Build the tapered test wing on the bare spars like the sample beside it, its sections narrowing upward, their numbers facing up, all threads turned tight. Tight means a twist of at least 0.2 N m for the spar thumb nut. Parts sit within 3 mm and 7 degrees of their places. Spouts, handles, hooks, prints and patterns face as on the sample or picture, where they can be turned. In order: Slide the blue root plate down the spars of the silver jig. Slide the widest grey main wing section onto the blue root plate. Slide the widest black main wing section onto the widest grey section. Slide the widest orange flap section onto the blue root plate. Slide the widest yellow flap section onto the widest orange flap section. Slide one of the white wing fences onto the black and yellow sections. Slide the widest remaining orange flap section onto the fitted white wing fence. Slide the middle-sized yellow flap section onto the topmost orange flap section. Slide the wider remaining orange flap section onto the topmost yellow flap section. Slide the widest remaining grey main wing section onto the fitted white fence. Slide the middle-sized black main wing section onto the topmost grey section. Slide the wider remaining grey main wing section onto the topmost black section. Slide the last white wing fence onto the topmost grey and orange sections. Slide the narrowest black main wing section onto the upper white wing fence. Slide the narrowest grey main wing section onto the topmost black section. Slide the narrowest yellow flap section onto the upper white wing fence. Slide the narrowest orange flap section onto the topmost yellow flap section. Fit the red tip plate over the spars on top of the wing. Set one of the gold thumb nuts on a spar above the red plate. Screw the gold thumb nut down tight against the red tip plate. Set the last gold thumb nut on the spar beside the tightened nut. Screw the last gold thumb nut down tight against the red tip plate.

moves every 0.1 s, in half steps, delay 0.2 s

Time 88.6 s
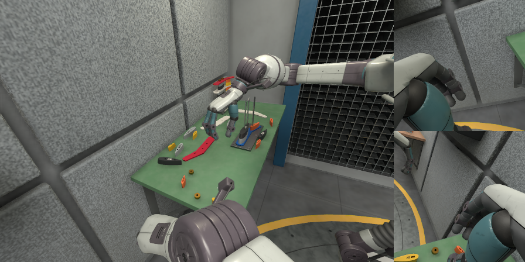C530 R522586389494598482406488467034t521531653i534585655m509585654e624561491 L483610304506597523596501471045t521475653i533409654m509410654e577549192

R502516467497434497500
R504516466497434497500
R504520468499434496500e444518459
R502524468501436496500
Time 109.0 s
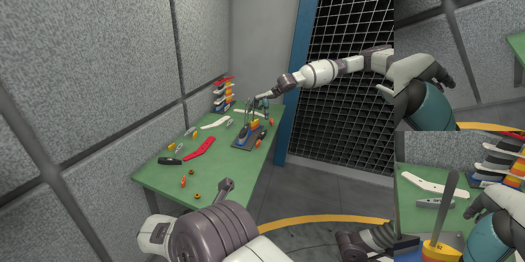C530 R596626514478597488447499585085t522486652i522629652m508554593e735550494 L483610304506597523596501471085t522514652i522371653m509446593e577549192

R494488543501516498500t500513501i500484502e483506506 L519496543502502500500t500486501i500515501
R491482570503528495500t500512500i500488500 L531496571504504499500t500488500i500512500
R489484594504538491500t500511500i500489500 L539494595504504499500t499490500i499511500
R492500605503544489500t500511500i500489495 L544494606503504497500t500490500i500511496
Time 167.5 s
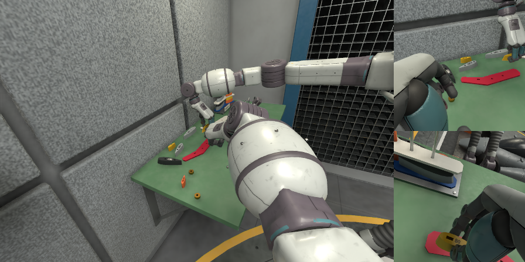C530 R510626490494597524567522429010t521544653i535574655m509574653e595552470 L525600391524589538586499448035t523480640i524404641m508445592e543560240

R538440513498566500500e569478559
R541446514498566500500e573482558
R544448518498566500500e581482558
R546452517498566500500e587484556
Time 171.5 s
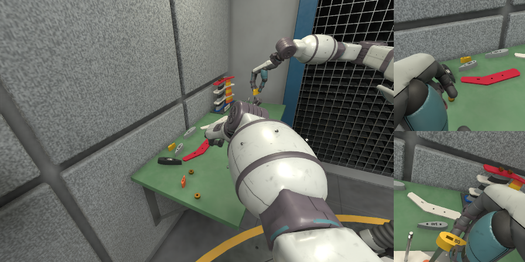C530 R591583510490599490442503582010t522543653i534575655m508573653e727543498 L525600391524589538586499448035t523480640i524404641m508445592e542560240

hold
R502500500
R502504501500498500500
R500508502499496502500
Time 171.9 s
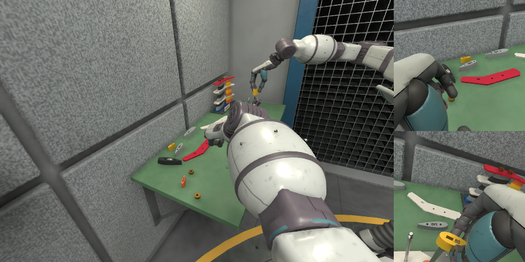C530 R591583511490599490442503582010t522543653i534575655m508573653e727543498 L525601391524589538586499448035t523480640i524404641m508445592e542560240

R498510500
R500510500
R500508500
R500508500
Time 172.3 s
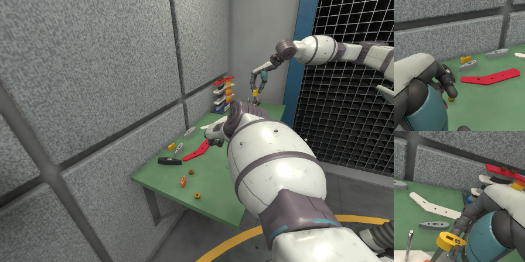C530 R591585511489599489441503581010t522543653i534575655m508573653e728543498 L525601391524589538586499448035t523480640i524404641m508445592e542560240

R500508500
R500510500
R500510500
R500510500
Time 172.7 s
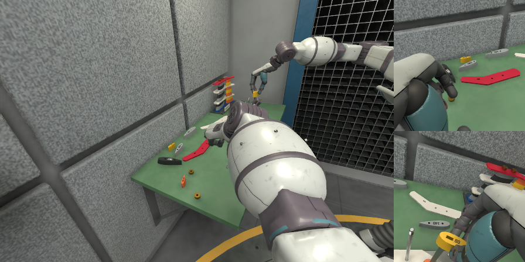C530 R591586511489599489441503581010t522543653i534575655m508573653e728543498 L525601391524589538586499448035t523480640i524404641m508445592e542560240

R500510500
R500510500
R500510500e499508502
R500510500
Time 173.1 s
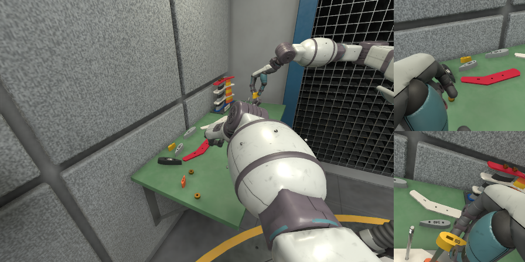C530 R591589511489599489441503581010t522543653i534575655m508573653e728543498 L525601391524589538586499448035t523480640i524404641m508445592e542560240

hold
hold
Rt503524492i497483494
hold
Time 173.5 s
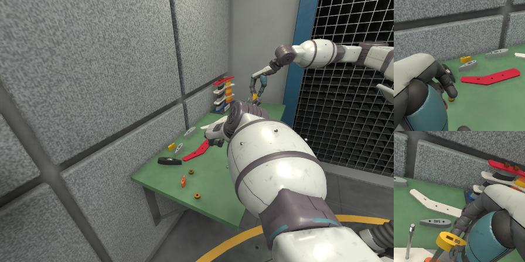C530 R591590511489599489441503581010t522543653i534575655m508573653e728544498 L525601391524589538586499448035t523480640i524404641m508445592e542560240

R500502500
R502510500
R502520500
R500538502
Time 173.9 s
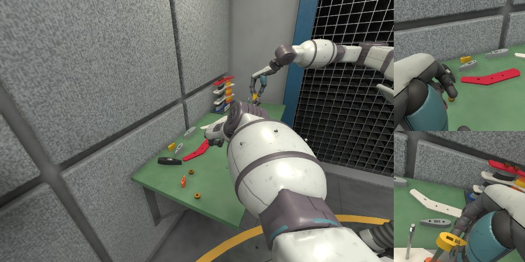C530 R591591511489599489441503581010t521543653i533574655m508573653e728544498 L525601391524589538586499448035t523480640i524404641m508445592e542560240

R500556502t504526491
R500566502
R502566501t504529489i497481493m500488494
R502564501t505532487i497479491m500486493
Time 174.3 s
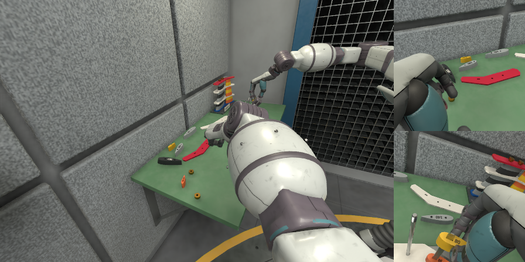C530 R591600511489599489441503581010t521543653i533575655m508573653e728544498 L525601391524589538586499448035t523480640i524404641m508445592e542560240

R502564501t505534486i497478491e493506504
R502556501
R500544502
R500532500
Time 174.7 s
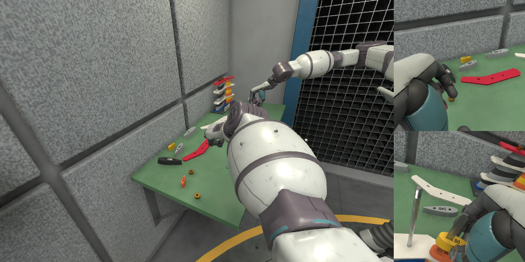C530 R591613511489599488441503581010t522543653i535574655m510573653e728544498 L525601391524589538586499448035t523480640i524404641m508445592e542560240

R502524500
R502514500t504532487i495480492
R502508500t503525491i496483494m498489495
Rt504529489i496481493m498488494
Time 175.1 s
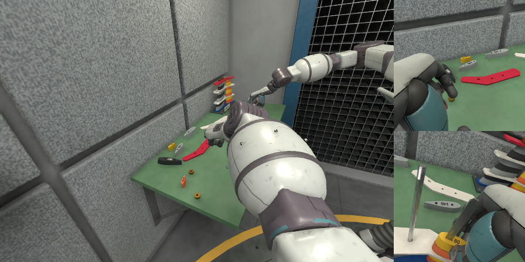C530 R591620511489599488441503581010t522543653i535574655m510573653e727544498 L525601391524589538586499448035t523480640i524404641m508445592e542560240

Rt504532487i496479492m498486493
Rt505534486i495478491
hold
R500500500
hold
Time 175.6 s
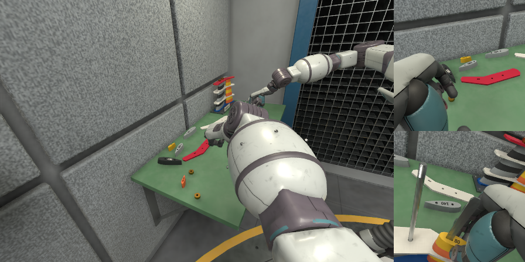C530 R591620510489599488441503581010t522543653i533574655m509573653e727544498 L525601391524589538586499448035t523480640i524404641m508445592e542560240

hold
hold
R500500500
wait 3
Rt505532486i498479491
Rt502516495i499490497m500493497
Rt500499500i499500500m500499500
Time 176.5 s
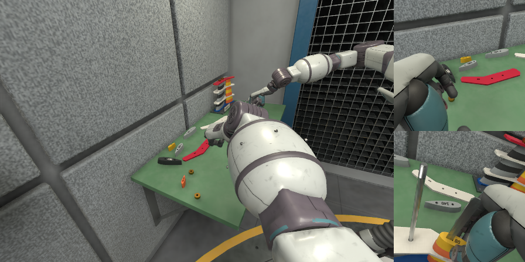C530 R591620510489599488441503581010t521543653i532574655m509572653e726544498 L525601391524589538586499448035t523480640i524404641m508445592e542560240

Ri499501500m500501500
Ri499501500
Rt500500499i500501500m500501500
Rt500499500i500501500m500502500
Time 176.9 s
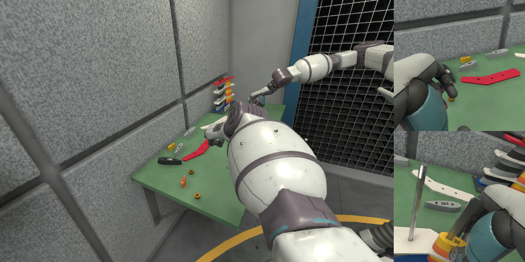C530 R591620510489599488441503581014t521541654i533576655m509574653e726544498 L525601391524589538586499448035t523480640i524404641m508445592e542560240

Rt500495500i500505500m500506500
Rt500493500i500505499m500508500
Rt500495500i501503499m500506501
Rt500498500m500502501
Rm500499501
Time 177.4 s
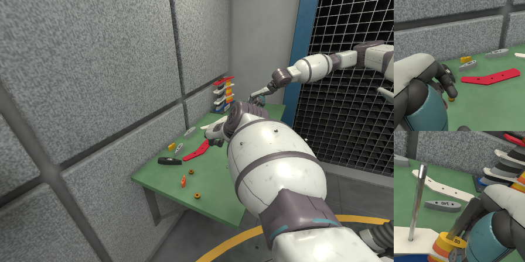C530 R591620510489599488441503581023t521537653i532580655m509579653e726544498 L525601391524589538586499448035t523480640i524404641m508445592e542560240

Rt500501500
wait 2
R505488505
R513472511500496498500
R515448519500480498500
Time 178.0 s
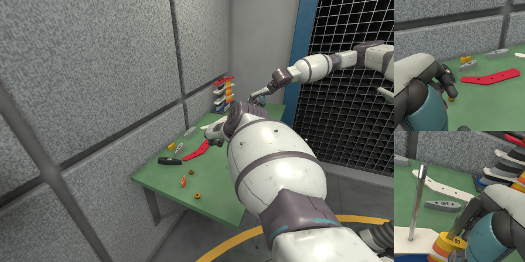C530 R591620510489599488441503581025t521535653i534581654m509580655e726544498 L525601391524589538586499448035t523480640i524404641m508445592e542560240

R511430526498464499500
R498422533496450499500
R482420534494440500500
R472420528493436498500
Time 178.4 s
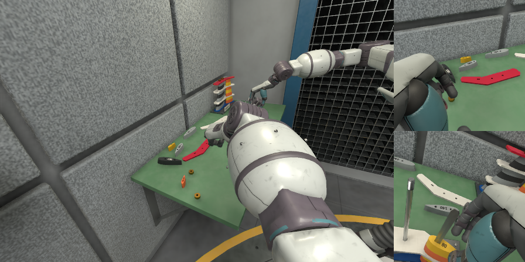C530 R594610514492599487430504572025t521535653i534581654m509580655e731543496 L525600391524589538586499448035t523480640i524404641m508445592e542560240

R469420516495436497500
R474426488496434499500
R485436458495434497500
R497452439497434497500
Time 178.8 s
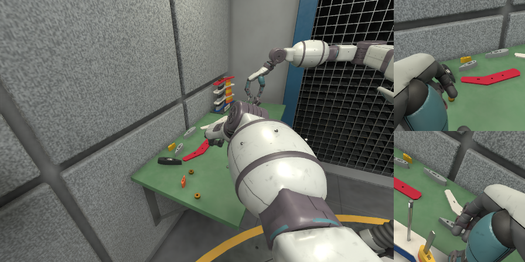C530 R590593520501598482406507533025t521535653i534581654m509580655e725542499 L525601391524589538586499448035t523480640i524404641m508445592e542560240

R502464429497434497500
R506478426497434495500
R507490424496434493500
R505504424498434492500
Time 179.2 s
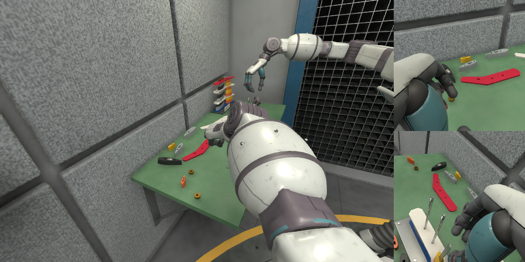C530 R589581508511598483402508484025t521535653i534581654m509580655e716541502 L525600391524589538586499448035t523480640i524404641m508445592e542560240

R503516425499434494500
R500532428499434494500
R497544433500434492500
R495554439500434492500
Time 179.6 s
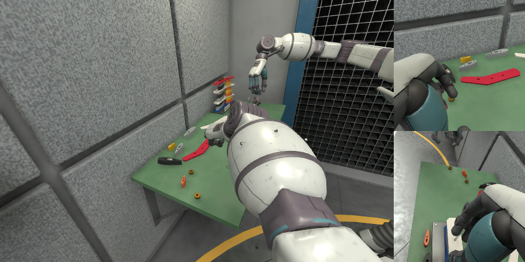C530 R590581492521597491421511439025t521535653i534581654m509580655e706540505 L525601391524589538586499448035t523480640i524404641m508445592e542560240

R494560446500434494500e424502509
R494566452503434495500e427500506
R493566456503434495500
R493570458503434495500
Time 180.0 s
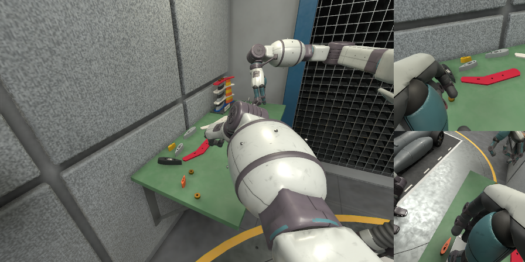C530 R590591480526596503460514409025t521535653i534581654m509580655e692541507 L525601391524589538586499448035t523480640i524404641m508445592e542560240

R492574461503434497500
R492576463503434497500e427510496
R492576463503436497500e428508494
R492576463504436499500e430512491
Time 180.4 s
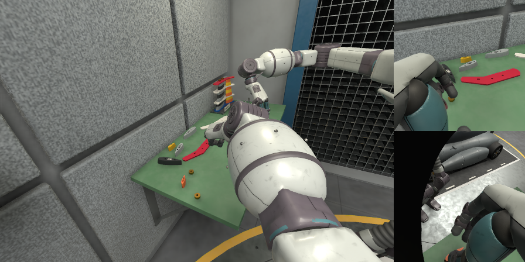C530 R588606472523596518509516402025t521535653i534581654m509580655e676543507 L525600391524589538586499448035t523480640i524404641m508445592e542560240

R492580463504436499500e431522489
R493578465504440499500e439524489
R494570469504448501500e449524488
R495558474502458501500e460518490
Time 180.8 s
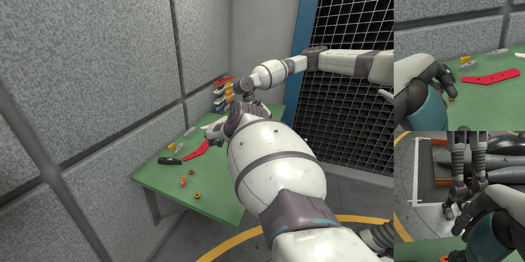C530 R586623464512595530554518418025t521535653i534581654m509580655e661546505 L525601391524589538586499448035t523480640i524404641m508445592e542560240

R497542480502470501500
R497524488500482502500
R500514494500492500500
R500506498
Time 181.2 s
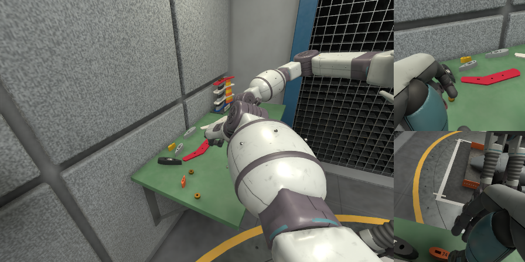C530 R585636459502594534578520440025t521535653i534581654m509580655e651550503 L525601391524589538586499448035t523480640i524404641m508445592e542560240

hold
hold
hold
R502504510
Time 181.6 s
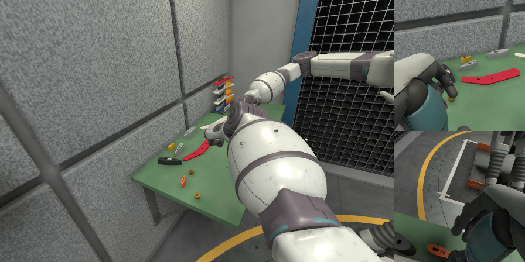C530 R584638458500594534580520443025t521535653i534581654m509580655e650551503 L525601391524589538586499448035t523480640i524404641m508445592e542560240

R503508520
R504516532
R505524534
R504534524
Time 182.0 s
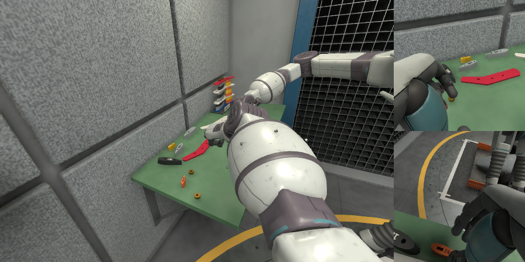C530 R585639461500594534580520443025t521535653i534581654m509580655e651551503 L525601391524589538586499448035t523480640i524404641m508445592e542560240

R501540510500500502500
R500536500e493506498
R500528498
R500514500
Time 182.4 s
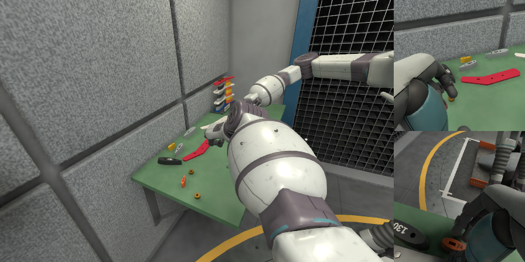C530 R585647465500594534580521443025t521535653i534581654m509580655e653554503 L525601391524589538586499448035t523480640i524404641m508445592e542560240

R500508500
Rm500501500
hold
Rt500502500i500499500m500499500
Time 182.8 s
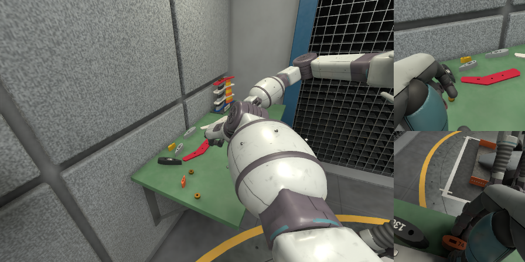C530 R585649465500594534580521443025t521535653i534581654m509580654e652554503 L525600391524589538586499448035t523480640i524404641m508445592e542560240

R500504500t500505500i500496500m500496500
hold
Rt500506500i500496500m500496500
Rt499507499i500496500m500496500
Rt499507499i500496500m500496500
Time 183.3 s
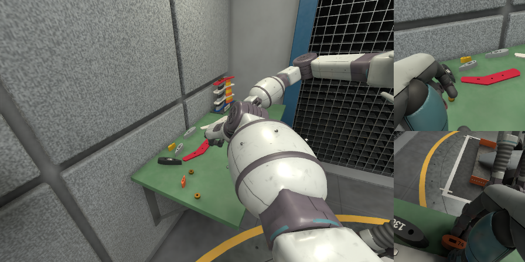C530 R585649465499594534579522443020t522536654i534577654m509577654e652554503 L525601391524589538586499448035t523480640i524404641m508445592e542560240

Rt499508499i500495500m500496500
Ri500495500m500496500
Rt499503499i500499500m500499500
Rt501517495i499495498m500495498
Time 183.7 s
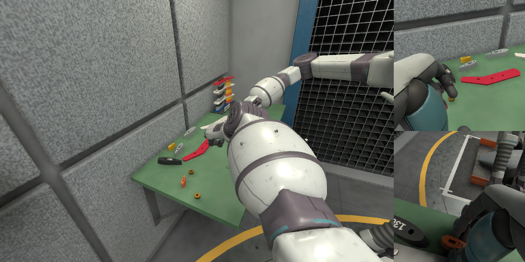C530 R585649465499594535579522443015t522538654i534573655m509573654e652554503 L525601391524589538586499448035t523480640i524404641m508445592e542560240

Rt503531489i498489495m499489494
Rt504541483i497483493m498484492
hold
Ri497482493m499484492
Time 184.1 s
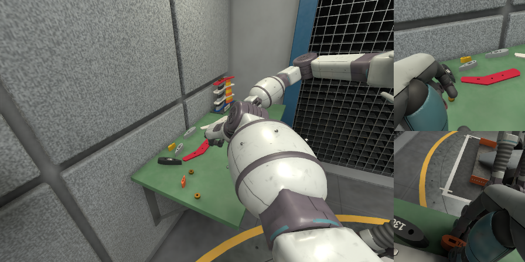C530 R585649465499594535579522443011t522541654i534572654m509571654e652554503 L525601391524589538586499448035t523480640i524404641m508445592e542560240

hold
hold
Ri496482493
R502502501
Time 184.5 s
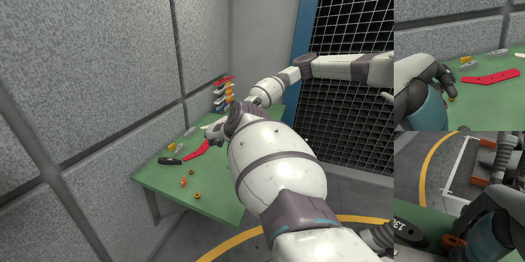C530 R585649465499594534579521443010t522541653i535572654m510571654e652554503 L525601391524589538586499448035t523480640i524404641m508445592e542560240

R504490501
R506472499500502500500
R505446495500516500500t503534486i496483493m498485492
R504430493500532500500t502527490i497486495m498488494
R499424496500548498500t502528490
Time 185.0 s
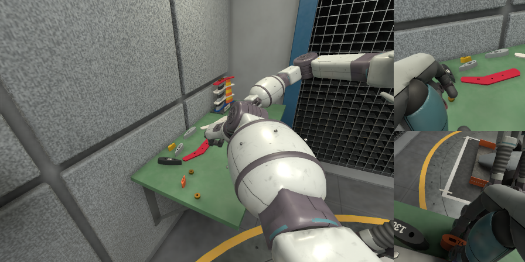C530 R586647465500594534579521443010t522542653i535572655m510571654e653553503 L525601391524589538586499448035t523480640i524404641m508445592e542560240

R490428501500558498500t503531488i497484494m498486493e522474507
R483432504500564500500t503535486i496482493m498484492e524474506
R481434505500564500500t504536485i496481492m499483491e526480506
R481436507498564500500m499483491e528484505
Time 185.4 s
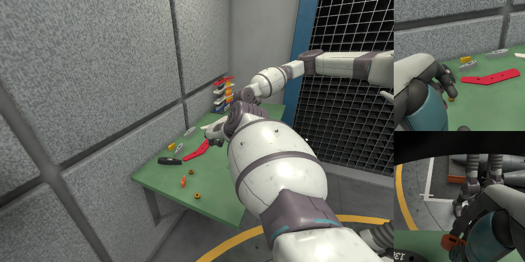C530 R586631464511594533557521420010t522542653i534573655m509572654e658549505 L525600391524589538586499448035t523480640i524404641m508445592e542560240

R483438504498564500500i497480492e534484506
R483442506500566500500e536484505
R482442509500564500500
R486444510500564500500
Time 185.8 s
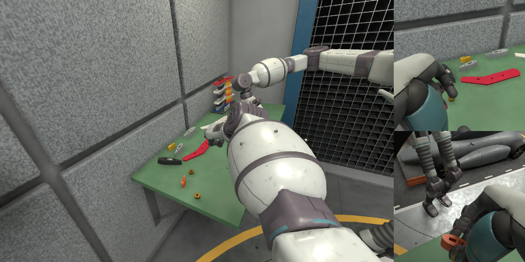C530 R582617464525594523513521403009t522542653i534573655m510571654e665545506 L525601391524589538586499448035t523480640i524404641m508445592e542560240

R486444512500564500500
R489444515500564502500
R494446518500564502500
R500446523500564502500
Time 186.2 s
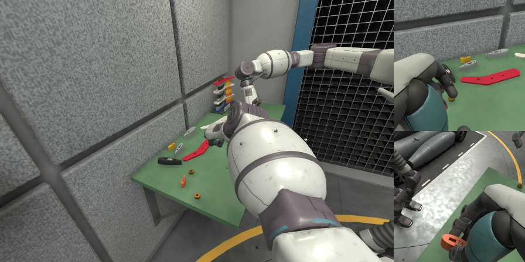C530 R579604466534594509466521408009t522542653i535573655m509572654e674542507 L525601391524589538586499448035t523480640i524404641m508445592e542560240

R505448528500564500500
R513454534500564500500
R520462538500564500500
R524468545500564502500
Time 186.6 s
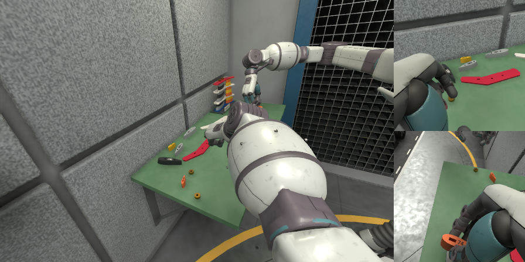C530 R579593470534594493427522435009t522542653i535573655m509572654e687540507 L525600391524589538586499448035t523480640i524404641m508445592e542560240

R527474549500564502500
R526478553500564500500
R523484556500564500500
R518486561502564500500e559508487
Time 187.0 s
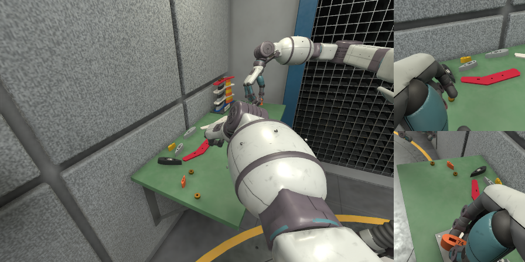C530 R583585478527594478405521477009t522542653i535573655m509572654e704540505 L525601391524589538586499448035t523480640i524404641m508445592e542560240

R518490561502562500500e550510487
R515492564502562500500e543508489
R513492567502564501500e537504491
R512496563502560500500e527504491
